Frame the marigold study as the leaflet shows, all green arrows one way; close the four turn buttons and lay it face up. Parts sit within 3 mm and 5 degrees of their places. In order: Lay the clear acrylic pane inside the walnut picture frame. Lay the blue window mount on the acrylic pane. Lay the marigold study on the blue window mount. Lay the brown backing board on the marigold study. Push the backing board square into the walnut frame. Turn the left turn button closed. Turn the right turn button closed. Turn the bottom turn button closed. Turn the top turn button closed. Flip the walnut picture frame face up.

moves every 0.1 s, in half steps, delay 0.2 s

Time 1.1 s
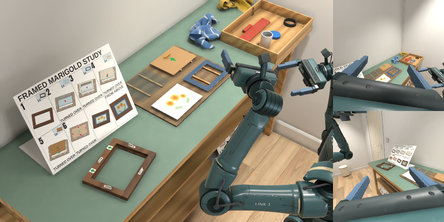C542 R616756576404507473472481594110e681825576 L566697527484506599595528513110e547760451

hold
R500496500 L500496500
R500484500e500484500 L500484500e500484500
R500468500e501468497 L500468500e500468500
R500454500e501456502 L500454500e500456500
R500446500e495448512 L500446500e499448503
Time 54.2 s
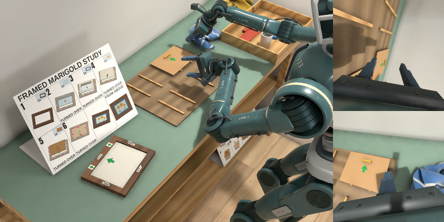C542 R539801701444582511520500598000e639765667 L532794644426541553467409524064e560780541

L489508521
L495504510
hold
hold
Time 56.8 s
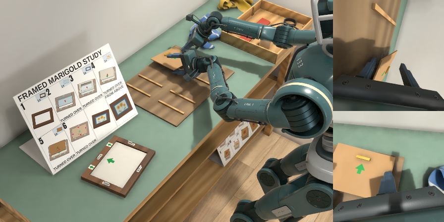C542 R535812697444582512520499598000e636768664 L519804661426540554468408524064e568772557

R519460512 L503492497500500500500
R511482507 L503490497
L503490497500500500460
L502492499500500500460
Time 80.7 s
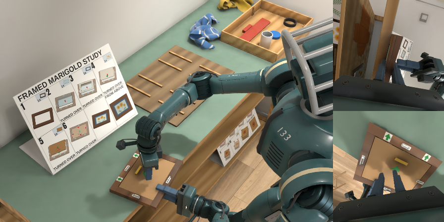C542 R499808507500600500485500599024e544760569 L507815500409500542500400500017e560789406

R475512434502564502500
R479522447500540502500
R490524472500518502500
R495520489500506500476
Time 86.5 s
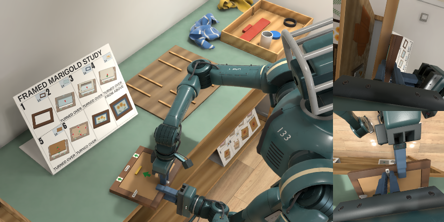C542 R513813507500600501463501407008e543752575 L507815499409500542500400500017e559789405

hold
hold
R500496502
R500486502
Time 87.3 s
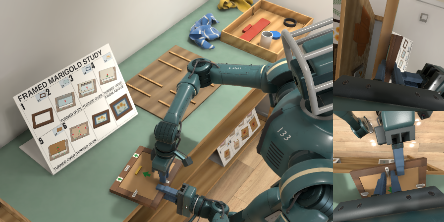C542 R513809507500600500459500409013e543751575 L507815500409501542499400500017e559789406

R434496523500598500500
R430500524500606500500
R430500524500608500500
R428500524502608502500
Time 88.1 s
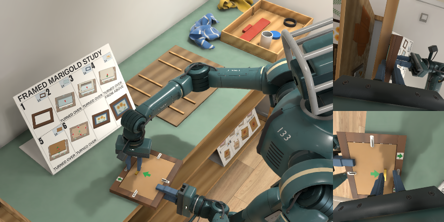C542 R486808517500600500403500524024e541751569 L507815500409500542500400500017e559789406

R490520503500510502476
R500512500
R500504500
hold
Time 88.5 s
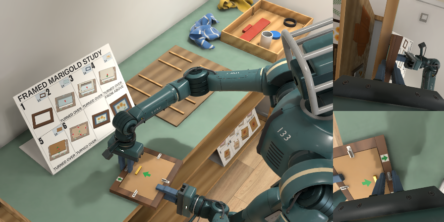C542 R481813519500600500409500542015e540752565 L507815499409500542500400500017e559789406

hold
hold
R502500500500496498500
R504500499500472498500
R508500497500442500500
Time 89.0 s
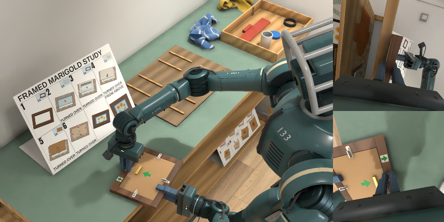C542 R481813519499600500409499542008e540752565 L507815499409500542500400500017e560789406

R510500499500414502500
R512500502500394500500
R512500502500388500500
R512500504500386500500
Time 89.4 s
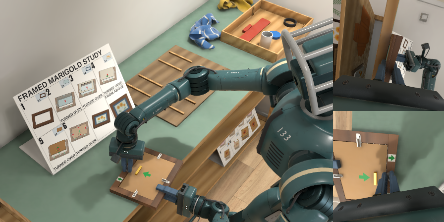C542 R482813519499600500400499504008e540752566 L507815499409500542500400500017e559789406

R509498507500384500500
R507498509500392500500
R505500507500424500500
R503500505500458500516
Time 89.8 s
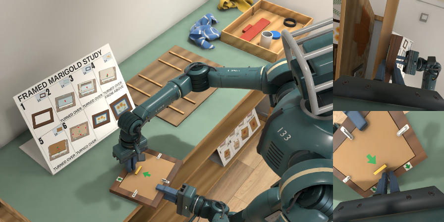C542 R485813519499600500430499429008e540750569 L507815499409501542499400500017e559789406

R502498500500482498500
hold
R500500500500500500500
R500498502
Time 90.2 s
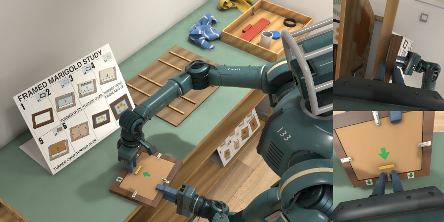C542 R485813520500600500462500407023e541749570 L507815499409501542499400500017e559789406

R500486500
R500472500
R504460499
R511454495500500500516
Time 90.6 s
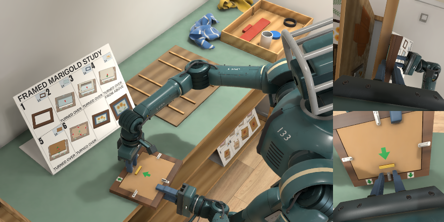C542 R485812520500600500462500407024e541749571 L507815499409500542500400500017e559789406

R532446484
R554440475
R571446470
R575454468
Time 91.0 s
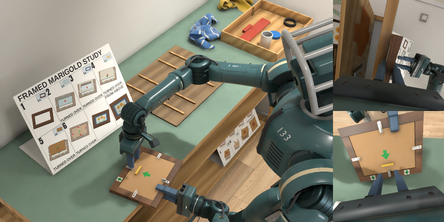C542 R489802519499600500462499407037e541744573 L507815499409500542500400500017e560789406

R564464473
R547476480
R524488489
hold
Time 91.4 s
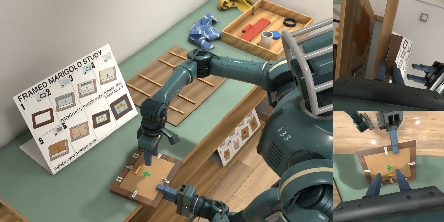C542 R503792512499600500462499407040e542741577 L507815499409500542500400500017e559789406

hold
hold
R509486523
R519470551500502500500 L500496500
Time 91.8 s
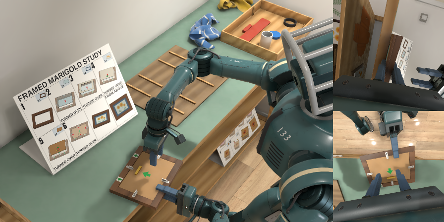C542 R506790511499600500462499408040e542740577 L507815499409500542500400500017e559789406

R527452581498510502500 L500488500499500496500e490490497
R533446594495524503500 L500480502495500491500
R530450589493548507500 L502468502494500485500
R526462574487570508500 L503458505493500479500
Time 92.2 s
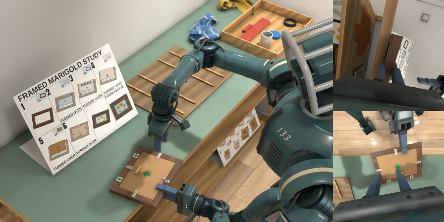C542 R511783523498600499457498410040e547738586 L507813499409504542497400502017e559788405

R525472566483580508500 L501448504500498474500
R527478564481582505500 L501446506508496469500
R529484565479582505500 L501446510519494466500
R529488565477580503500 L500448514529490468500e484490512
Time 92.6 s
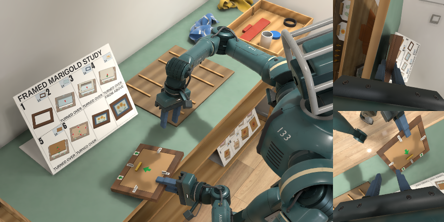C542 R517775539489599491419486443040e561735603 L508805500411522541478403505017e555784403

R533494565473580502500 L496450516543486470500
R536500564472578500500 L494456517551482471500
R536506562470578498500 L493462519555482471500
R536508562468578496500 L493464521557482472500
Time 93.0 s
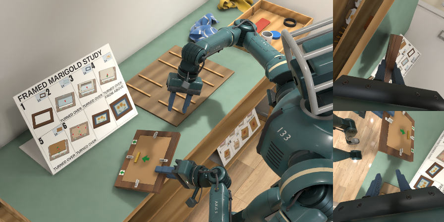C542 R524773553478596482402478501040e582735616 L507795503416535541454413480017e552782405

R536510562464576495500 L491468523555482471500
R536510560464572495500 L490472525555482471500e514522530
R531508551471558494500 L488478525555482471500
R523506540478540495500 L488484525555482471500
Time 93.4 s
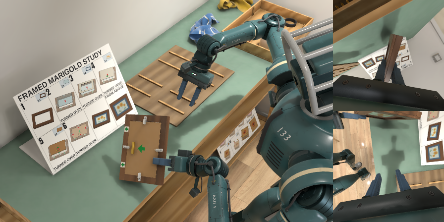C542 R531775566468591474420489559040e608731621 L506788508419537544442442443017e556787410

R513504522488522496500 L488488525555482469500
L488492525553482471500
L488496525553482471500
L488500525553482469500e533524539
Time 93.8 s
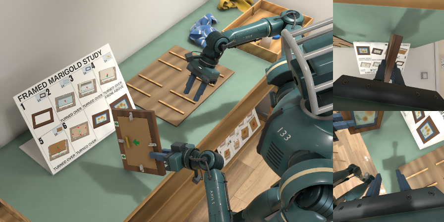C542 R536776573463588470438500578040e624727620 L503785513421538548443484420017e560793418

L490502527555482469500e535524539
L490504525553482471500e539524540
L493512521553480471500e547524541
L493514521553480469500e551522541
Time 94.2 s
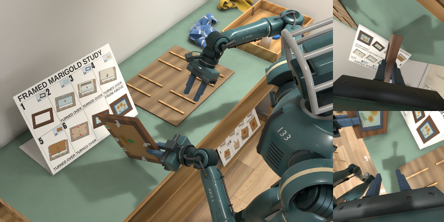C542 R536776573464588471437500578040e624727620 L500786519423537552456529415017e567798426

L495522520553482469500
L496526518553480469500
L498530514553478469500e537512523
L498530512551478469500e512504502
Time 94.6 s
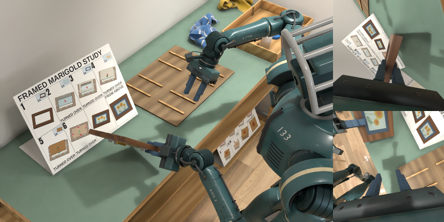C542 R536776573464588471437500578040e624727620 L499790523424535555480569430017e578803436

L501534510551480469500e505502491
L503534508546482472500e506504489
L505532507540486477500e509504491
L503526505531488482500e511504495
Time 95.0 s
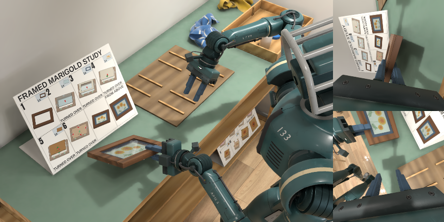C542 R536776573464588471437500578040e624727620 L498797526424533556510591460017e583805438

L502514502520492489500e506502499
L502502500513496494500e500500498
L502500500
L500504500502498498534
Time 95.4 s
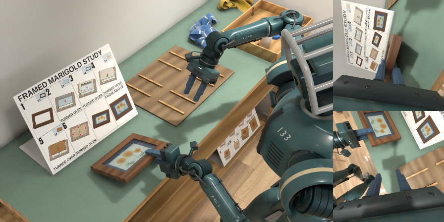C542 R536776573464588471437500578040e624727620 L499802527424531556524595480017e584806437

L498502500498498498500
L498496502495500495500
L500500500490500486500
L502506498485500480500
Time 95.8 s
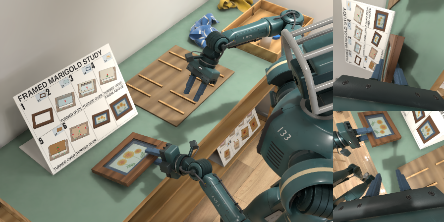C542 R536776573464588471437500578040e624727620 L499802527424533556527594481032e584805438

L507516495483500477500e471490508
L511524493481500475500
L514526490483500477500
L516524488485500480500
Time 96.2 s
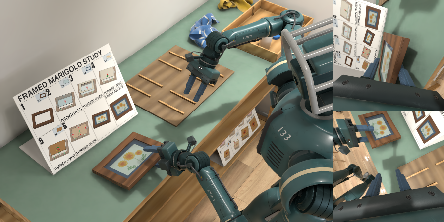C542 R536776573464588471437500578040e624727620 L500805526430549551540587471051e579804439

L516518488
L516510488497500495500
L516504488
L516498486
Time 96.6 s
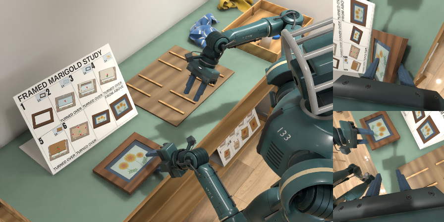C542 R536776573464588471437500578040e624727620 L503809524436561547550579464051e578803441

L527490480
L536480475
L534472474498500498500e506504483
L526464475495500493500
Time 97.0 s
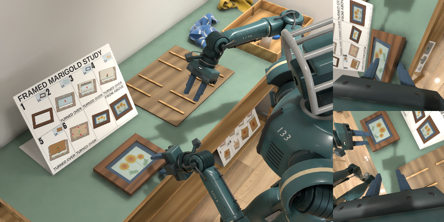C542 R536776573464588471437500578040e624727620 L508808520437562547550579464051e581804438

L520444471491500489500
L517426462490500486500
L506416456488500484500
L494418455488500484500e438466528
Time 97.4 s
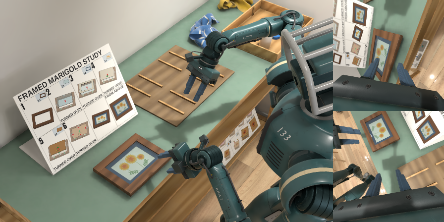C542 R536776573464588471437500578040e624727620 L513798514440567544554574460051e580804436

L489434464490500486500e442466522
L489452474493500491500e457472518
L494474487
hold
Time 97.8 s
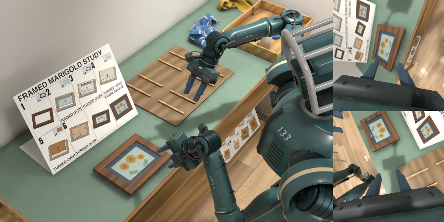C542 R536776573464588471437500578040e624727620 L513783505447576539561565455051e569799441

hold
L500500500
hold
hold
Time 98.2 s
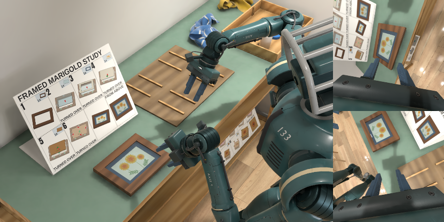C542 R536776573464588471437500578040e624727620 L512780504448576538561564455051e567797443

hold
hold
hold
hold
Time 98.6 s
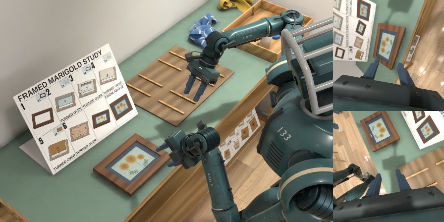C542 R536776573464588471437500578040e624727620 L512780504448576538561565455051e567797443

hold
hold
hold
hold
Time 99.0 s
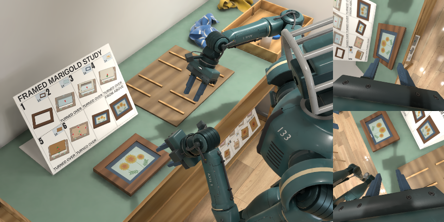C542 R536776573464588471437500578040e624727620 L512780504448576538561565455051e567797443

done
